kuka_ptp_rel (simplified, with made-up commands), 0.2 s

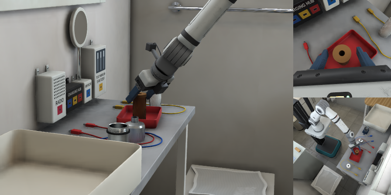R joints 5 37 105 -94 21 -62, 713 -143 83, 56 -41 -72, -59 -81 0, 72. Torso joints 482. Camera 464 1340 429, 15 -96 -23, -99 -15 2

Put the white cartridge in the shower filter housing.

PTP_REL {A1 -0.55, A2 -1.82, A3 1.51, A4 1.22, A5 0.32, A6 -0.86}
